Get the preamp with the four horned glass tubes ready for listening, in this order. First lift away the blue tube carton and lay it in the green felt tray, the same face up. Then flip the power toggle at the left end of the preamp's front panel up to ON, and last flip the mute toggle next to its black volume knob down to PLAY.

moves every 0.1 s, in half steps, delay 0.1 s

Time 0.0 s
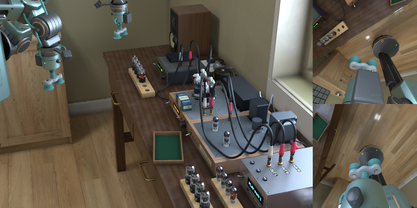C529 R422659573500600501450501413040e356586544 L465664694500600500450500414040e414585645

hold
L512508498500496500500
L532524491500488498500
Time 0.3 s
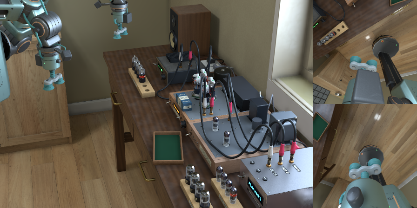C529 R422659573500600501450501413040e356586544 L465664694500600501450500414040e414585645

L554540486500478496500
L571550481500472494500
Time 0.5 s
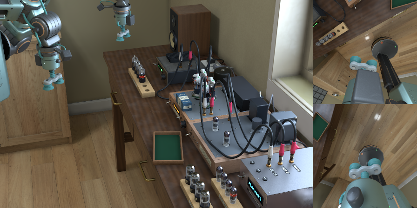C529 R422659573500600501450501413040e356586544 L471668693501600501457501410040e418587647

L581558481498468494500
L585562479498468494500
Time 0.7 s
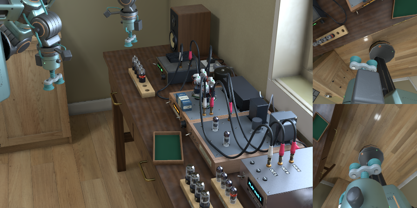C529 R422659573500600501450501413040e356586544 L477672691503600501464501407040e420588648

L585562479500466492500
L587564477500466492500
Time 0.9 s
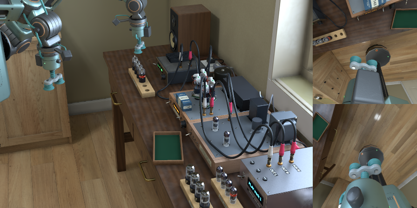C529 R422659573500600501450501413040e356586544 L488681688505600501479502402040e428594652

L585562477498466492500
L585564477498466492500
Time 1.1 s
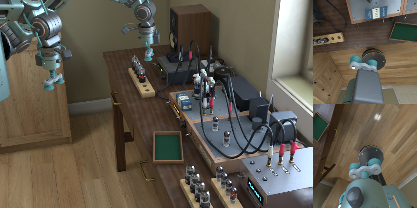C529 R422659573500600501450501413040e356586544 L497687686507600501491501400040e434599654

L583568479500466492500
L579572479500468492500
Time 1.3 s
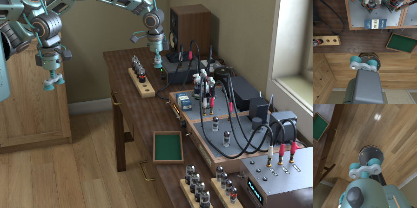C529 R422659573500600501450501413040e356586544 L504692684508600501500501400040e436602656

L575576479500472492500
L569576481500476494500
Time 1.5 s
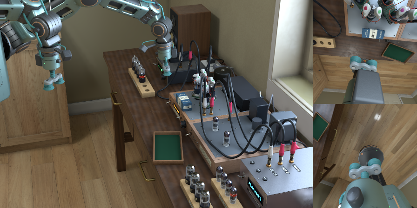C529 R422659573500600501450501413040e356586544 L512700682510599502511501401040e441609658

L561570484500480494500
L550560488498482496500
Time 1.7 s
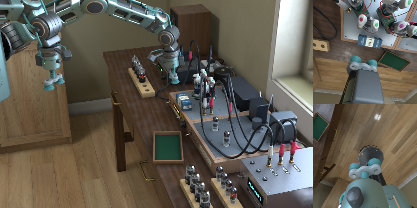C529 R422659573500600501450501413040e356586544 L519708680512599503520501402040e446616660

L532538493498488496500
L514518495
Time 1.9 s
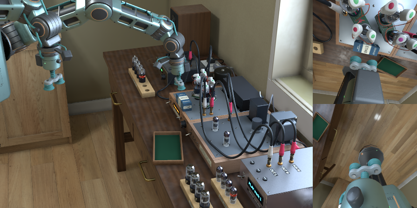C529 R422659573500600501450501413040e356586544 L524714679512599503525500403040e449623662

L504504498
hold
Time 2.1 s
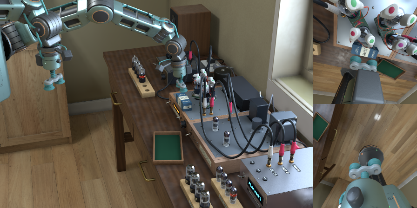C529 R422659573500600501450501413040e356586544 L525715679513599503526500404040e450626663

hold
hold
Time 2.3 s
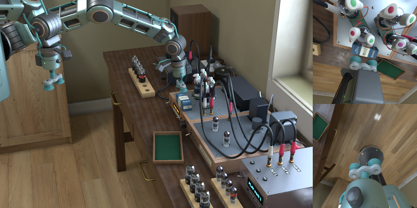C529 R422659573500600501450501413040e356586544 L525715679514599503526500403040e450626663

L506522502
L512542504502502500460
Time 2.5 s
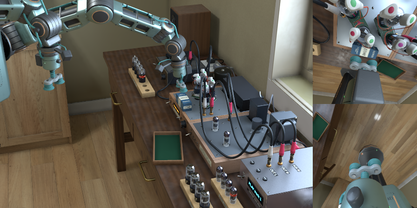C529 R422659573500600501450501413040e356586544 L525715679514599503526499403040e450626663

L512548504
L508542502
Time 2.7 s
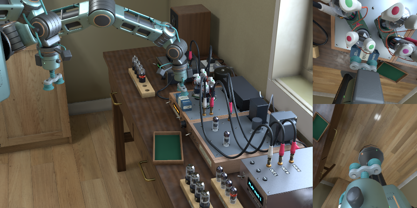C529 R422659573500600501450501413040e356586544 L527721679513599504525500403040e452630664

L504530502
L500518500
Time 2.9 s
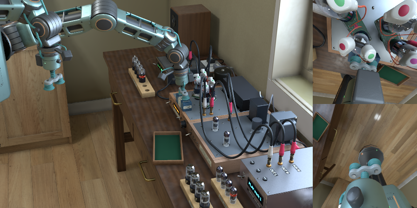C529 R422659573500600501450501413040e356586544 L527725679513599504525500403000e453634664

L500510500
L500506500
